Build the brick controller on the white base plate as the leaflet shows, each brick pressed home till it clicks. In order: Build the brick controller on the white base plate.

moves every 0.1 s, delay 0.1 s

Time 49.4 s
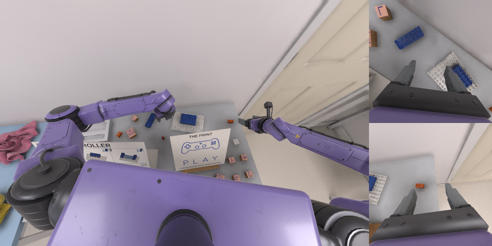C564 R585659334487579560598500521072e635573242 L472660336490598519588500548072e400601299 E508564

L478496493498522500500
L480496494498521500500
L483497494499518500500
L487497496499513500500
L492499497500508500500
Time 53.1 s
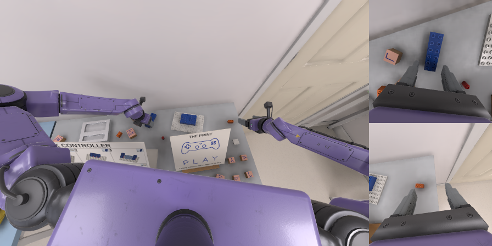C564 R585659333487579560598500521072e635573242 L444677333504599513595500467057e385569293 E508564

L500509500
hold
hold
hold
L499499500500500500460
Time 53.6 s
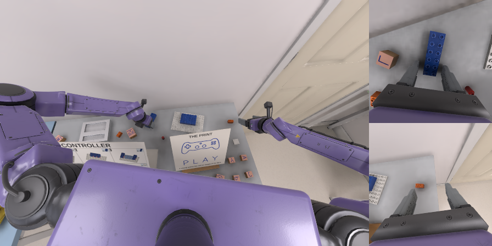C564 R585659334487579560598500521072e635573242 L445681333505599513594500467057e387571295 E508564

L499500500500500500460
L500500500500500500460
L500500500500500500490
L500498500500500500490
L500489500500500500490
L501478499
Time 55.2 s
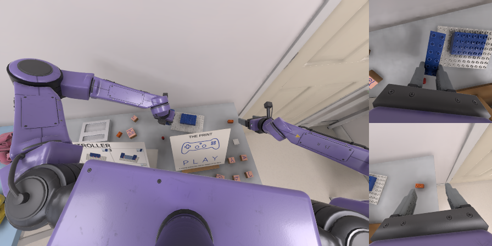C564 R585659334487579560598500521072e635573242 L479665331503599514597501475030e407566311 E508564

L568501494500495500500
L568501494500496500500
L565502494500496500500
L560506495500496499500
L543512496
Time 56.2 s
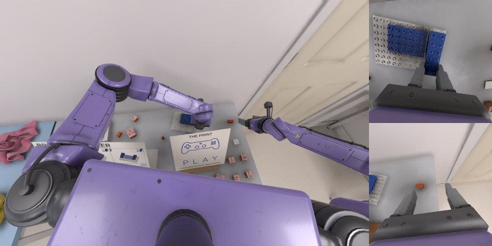C564 R585659334487579560598500521072e635573242 L521671328502599514599500485030e446577319 E508564

hold
L499504500499500500500
L498509501
L497514501
L498514500
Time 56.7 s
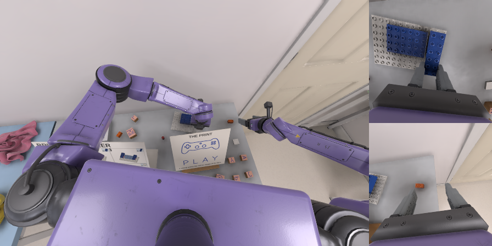C564 R585659334487579560598500521072e635573242 L521672328502599513599500485030e446578319 E508564

L498513500
L498511500
L498509500
L499506500
L499503500
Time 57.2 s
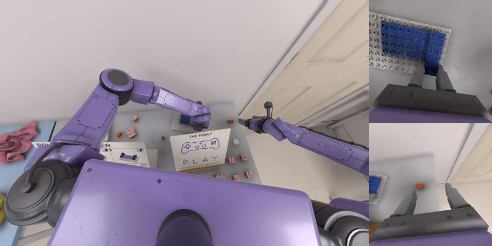C564 R585659334487579560598500521072e635573242 L520678328502599513599500485030e446581319 E508564

hold
hold
L499502500499500500510
hold
hold
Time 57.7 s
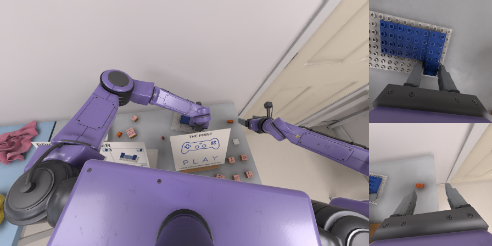C564 R585659334487579560598500521072e635573242 L519679328502599513599500485040e446581319 E508564

hold
L500494500
L500484500
L500481500
L500486500
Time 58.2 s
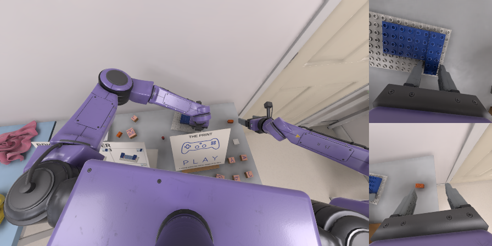C564 R585659334487579560598500521072e635573242 L519676328502599513599500485040e446580319 E508564

hold
hold
hold
L502500507500500500460
L503500514
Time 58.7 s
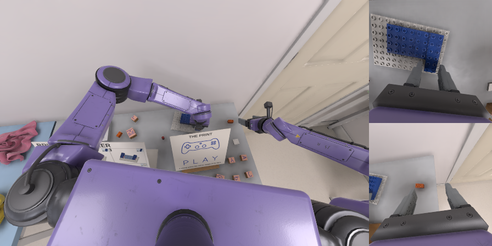C564 R585659334487579560598500521072e635573242 L520674328502599513599500485039e445578319 E508564

L505499523
L505499526
L505500524
L503503518
L501507509
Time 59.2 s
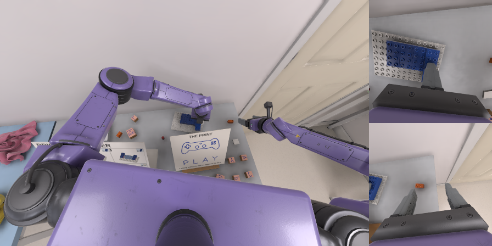C564 R585659334487579560598500521072e635573242 L521674337502599513599500485000e447579319 E508564

L499510503501500501500
L498511500
L497514499
L497515499
L497517499
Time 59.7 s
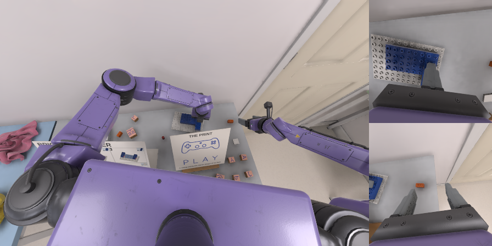C564 R585659334487578561598500521072e635573243 L522675340502599514599500485000e449580320 E508564

L496518499
L496517499
hold
L496515499
L498505500
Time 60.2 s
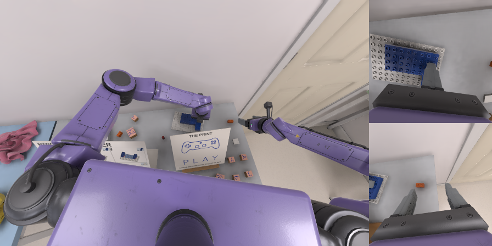C564 R585659334487578561598500521072e635573243 L522675340502599515599500485000e448581320 E508564

L500495500
L500492501499500500500
hold
hold
hold
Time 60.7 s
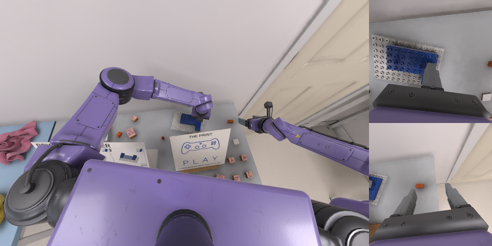C564 R585659334487579560598500521072e635573242 L522673339502599513599500486000e448579319 E508564

hold
hold
hold
R505500492 L500491499500500500540
R511500483499500500500 L497482500500500500540
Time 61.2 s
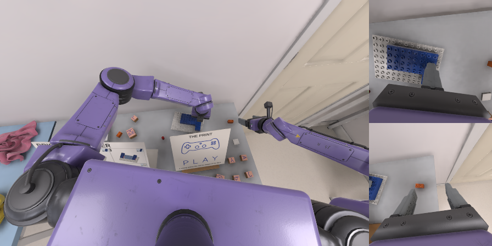C564 R585659334487579560598500521072e635573242 L522673339502599513599500485003e448579319 E508564

R521500471 L487473501501502500539
R527499462 L474470502502505500500
R532499455499501500500 L460472505504507499500
R533500451 L450477506505509499500
R534500450499500499500 L444482506506509499500
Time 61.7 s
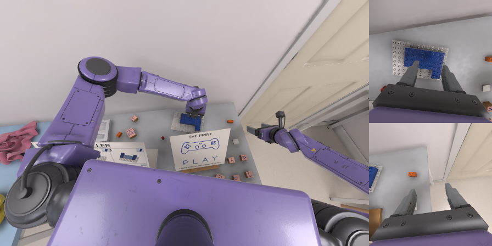C564 R595659319487579559598501520072e635576223 L512662340503599517598500480057e438571320 E508564

R535500450499500499500 L443484506506510499500
R536500450 L446485506505509499500
R537500450498500499500 L451487506504509499500
R535500452 L460489505503507499500
R533500456 L470492503503506499500
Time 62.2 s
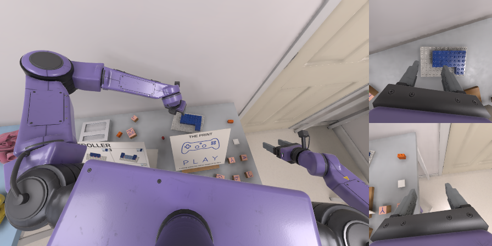C564 R611658298488580558598500520072e626574195 L489655343508597524594500466057e414563314 E508564

R527500463e482480477 L482495502
R521501472 L492498501
R512500484
R505501493
hold
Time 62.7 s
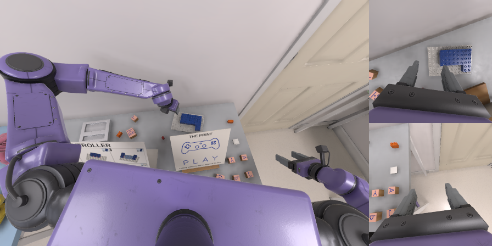C564 R621658285488581558598500520072e618567184 L483653343510596525593500462057e405561310 E508564

hold
hold
R500498500 L500498500
R500491500e501491501 L500491500e499492500
R500482500e501481501 L500482500e499483500
R500475500e501473501 L500475500e500475500
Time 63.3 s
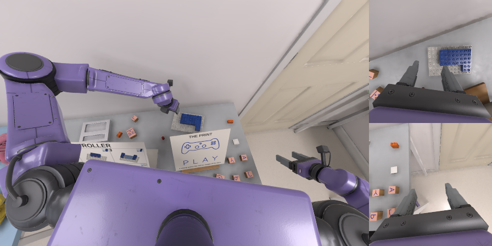C564 R621658284488581558598500520072e618567184 L483653343510596525593500462057e405562310 E508564

R500475500e501475501 L500476500e500475500
R500481500e500481500 L500481500e500481500
Le500489500
hold
hold
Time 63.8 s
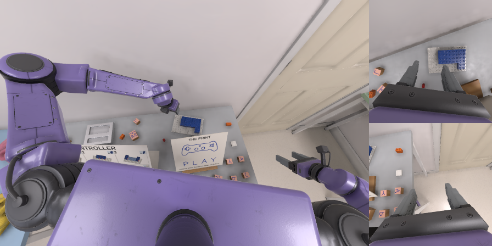C564 R621658284488581558598500520072e618566184 L483653343510596525593500462057e405562310 E508564

hold
hold
B500500502
B500500510
B500500525
L499500500 B500500542
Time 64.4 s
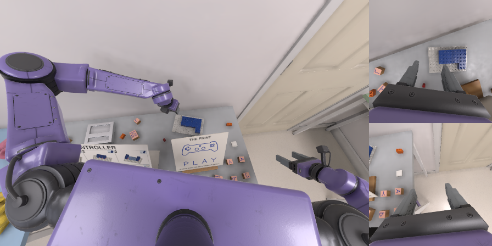C564 R621658284488581558598500520072e617566183 L483653343510596525593500462057e406561311 E508564

R498499501 L498500500 B500500556
R498499502 B500500566
L498500500 B500500574
B500500577
R500500500 B500500577
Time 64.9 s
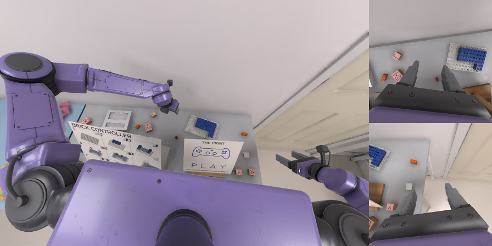C564 R621658285488581558598500520072e617566181 L482653343510596525593500462057e408561312 E508564

B500500572
B500500565
B500500554
R500500499 B500500540
B500500524
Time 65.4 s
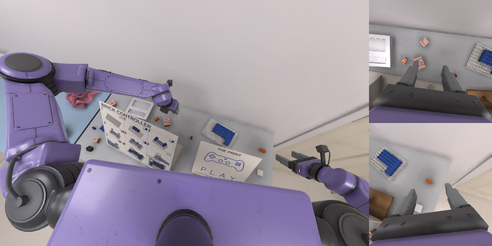C564 R621658285488581558598500520072e618566182 L482653343510596525593500462057e407561311 E508564

R501500498 L502499500
hold
hold
hold
hold
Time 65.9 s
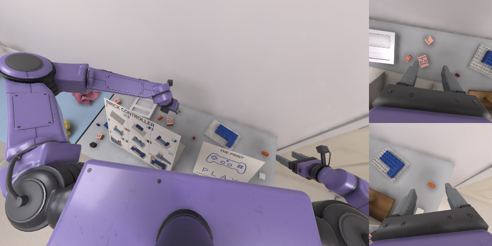C564 R621658284488581558598500520072e618566184 L483653343510596525593500462057e405561310 E508564

L491499505
L481499510500501500500
L466497517500502500500
L456497522500503500500
L447496527500503500500
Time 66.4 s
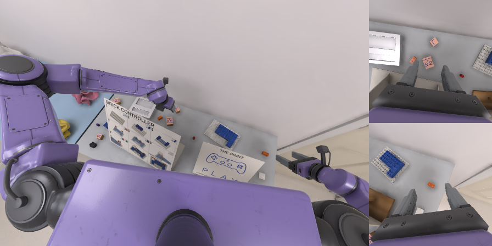C564 R621658284488581558598500520072e618566184 L475652347510596525592500461057e401561307 E508564

L444497529500503500500
L443496530500503500500
L443496530500503500500
L442495530500503500500
L442496529500503500500
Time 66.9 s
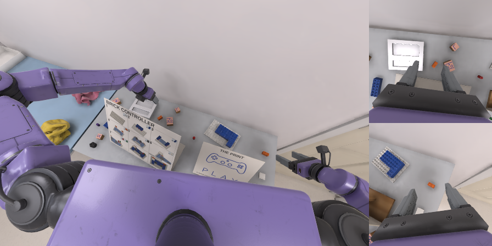C564 R621658284488581558598500520072e618566184 L451651359512596525590500456057e388561297 E508564

L441497528500503500500
L441499526501503500500
L439502523501503500500
L438505519
L437507517500502501500
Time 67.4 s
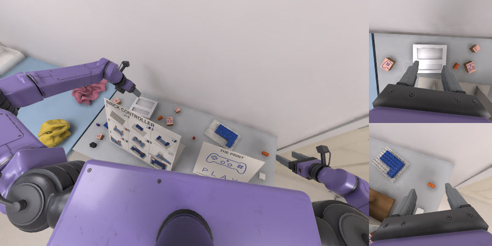C564 R621658284488581558598500520072e618566184 L425650370514596524588500452057e382564289 E508564

L437508516500502501500
L437508515500502501500
L438508514500502500500
L439510507500502500500
L442514497
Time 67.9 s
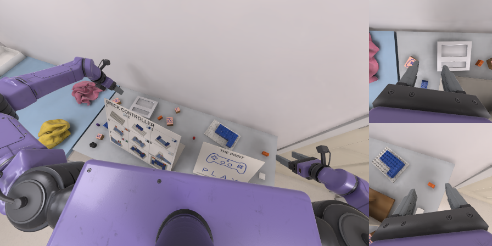C564 R621658284488581558598500520072e618566184 L397654377514596524587500450057e380567287 E508564

L451519478
L464523461
L476525448
L484525443
L487524442
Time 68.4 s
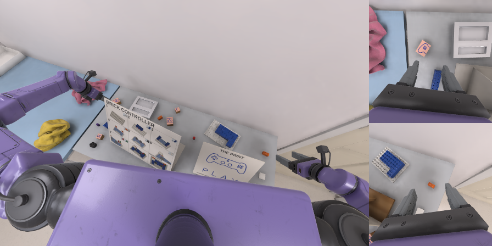C564 R621658284488581558598500520072e618566184 L380663363514596524586500449057e375571278 E508564

L488525442
L488524443
L489523446
L491519455
L493515466
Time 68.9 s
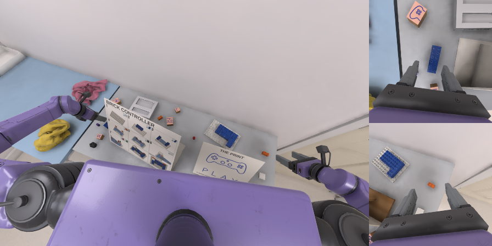C564 R621658284488581558598500520072e618566184 L375673339514596524586500449057e369576255 E508564

L496509481
L498504492
hold
hold
hold
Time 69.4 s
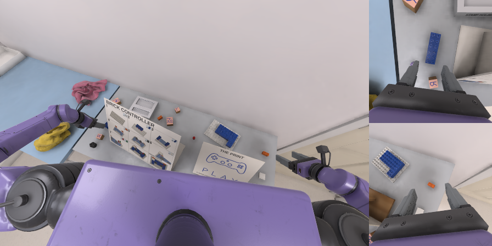C564 R621658284488581558598500520072e618566184 L373676332514596524586500449057e368578248 E508564

L502505502500501500500
L504511505
L506518508500502500500
L506522510
L504525508
L502524505
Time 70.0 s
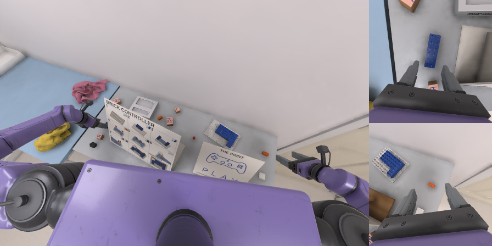C564 R621658284488581558598500520072e618566184 L375681334515596523585500447057e369577255 E508564

L501520502
L500515501
L500509500501501501500
hold
hold
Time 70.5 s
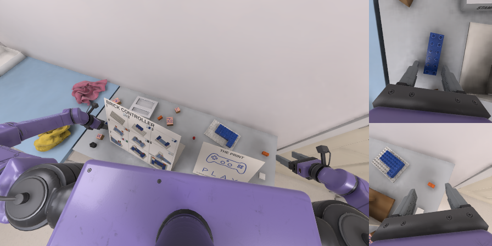C564 R621658284488581558598500520072e618566184 L375690335515596523585500447057e371575265 E508564

L500500500500500500500
hold
L500500500
L500500500500500500460
L500500500500500500460
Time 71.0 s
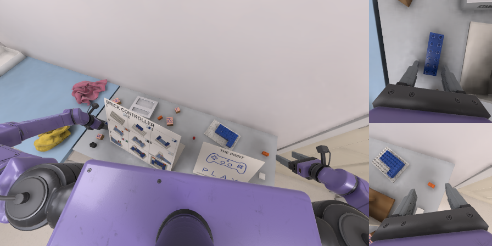C564 R621658284488581558598500520072e618566184 L375690335514596524585501447056e371575265 E508564

L500500500500500500460
L500500500500500500490
L500498500500500500490
L501489501500499500490
L502479505500499499500
L506469518
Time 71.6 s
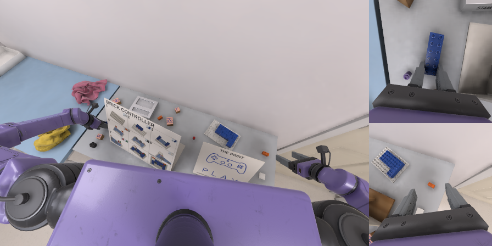C564 R621658284488581558598500520072e618566184 L376688335514596524585501447030e370575264 E508564

L510464533500499499500
L514464547500498500500
L516466555500498500500
L517467558500498500500e514489540
L517468558501498500500e516490542
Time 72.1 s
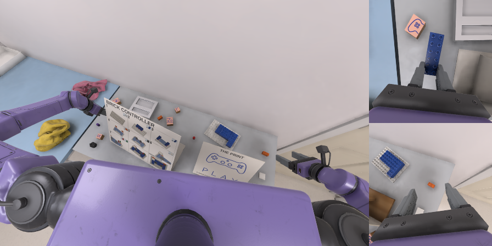C564 R621658284488581558598500520072e618566184 L380673352515596524586500449030e371573268 E508564

L518468556501498500500e519491541
L521468554501498500500e521491540
L533472545e521490534
L545477532
L557485511501501500500
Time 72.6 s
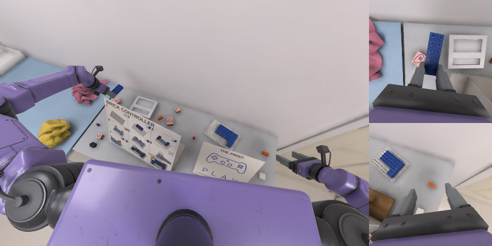C564 R621658284488581558598500520072e618566184 L390660375514596525587500451030e380569286 E508564

L562491495500502500500
L564496483500503500500
L565498481499503500500
L565499480499503500500
L565501480
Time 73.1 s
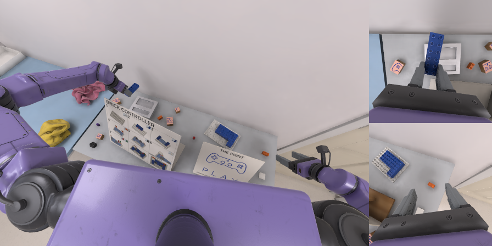C564 R621658284488581558598500520072e618566184 L417657373514596525586500449030e383564290 E508564

L564503478500502500500
L564506476500502499500
L563508475500502499500
L562510475
L562510474500502500500
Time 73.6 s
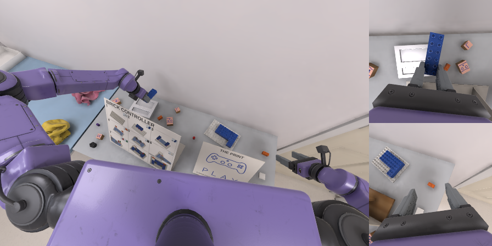C564 R621658284488581558598500520072e618566184 L445659364515596524584500446030e389561297 E508564

L562510474
L563510474
L562510475500501499500
L562510475
L562510475500502499500
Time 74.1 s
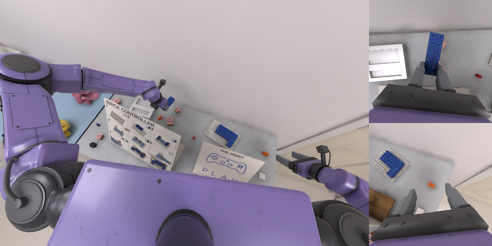C564 R621658284488581558598500520072e618566184 L473663353515596524583500445030e402561308 E508564

L562511474
L562511474500502500500
L562510474
L561510474500501500500
L561510474500501500500
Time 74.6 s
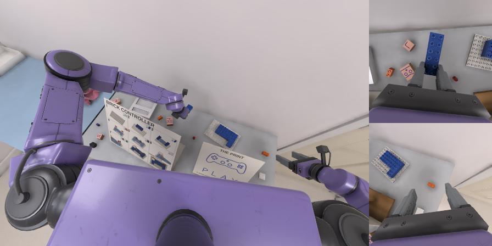C564 R621658284488581558598500520072e618566184 L500668342516596523582500443030e423565317 E508564

L562510475500502499500
L562510475
L562510475500502499500
L559512475
L553514477
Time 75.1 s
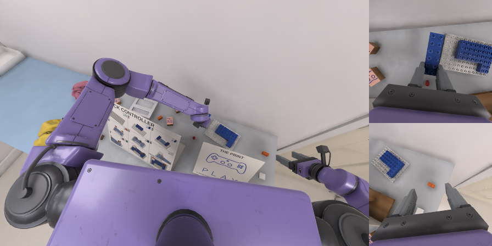C564 R621658284488581558598500520072e618566184 L528673331516596522581500441030e446572319 E508564

L538518484
L523520491
L508516497
L502508499
hold
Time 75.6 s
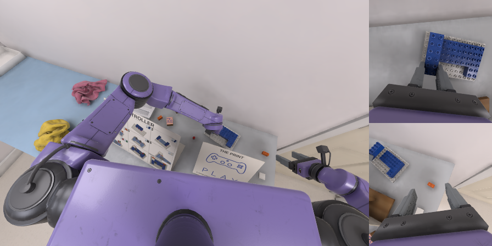C564 R621658284488581558598500520072e618566184 L541680326517596523581500441030e461581316 E508564

L499500500500501500500
hold
hold
L500504501
L500509500500500501500
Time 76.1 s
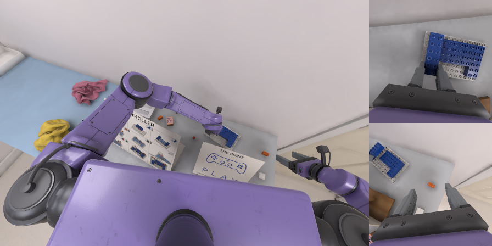C564 R621658284488581558598500520072e618566184 L541680326517596522580500440030e461581316 E508564

L500513499
L501514499
L501512499
L501511499
L501508499
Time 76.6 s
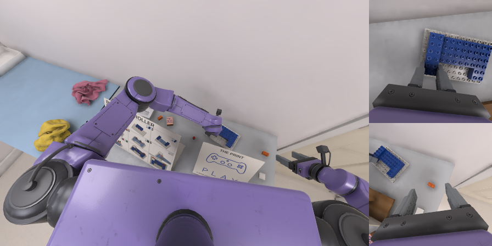C564 R621658284488581558598500520072e618566184 L541686326516596522580501440030e463584315 E508564

L501506499
hold
L500502500
hold
hold
L500500500500500500500
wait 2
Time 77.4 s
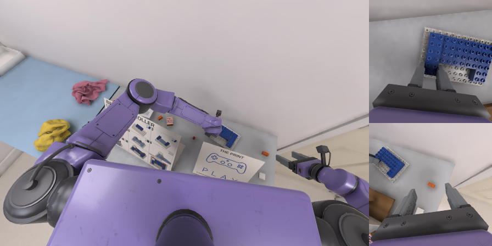C564 R621658284488581558598500520072e618566184 L541687326516596523580501440030e464586314 E508564

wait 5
L500500500500500500510
hold
hold
hold
L500497500
L499489500499500500500
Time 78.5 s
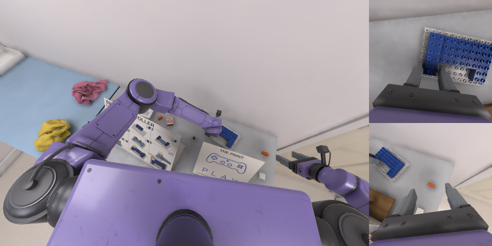C564 R621658284488581558598500520072e618566184 L541687326516596523580501440040e464586314 E508564

L499482500
L499484500
hold
L500498500
hold
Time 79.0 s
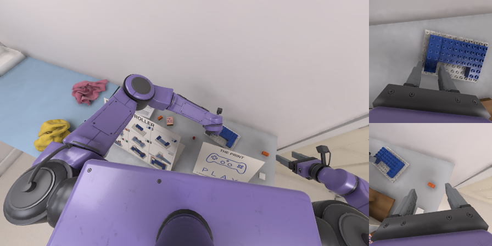C564 R621658284488581558598500520072e618566184 L541682326516596522580500440040e463583315 E508564

hold
L504500505500499500460
L509500511
L515499518
L518500521
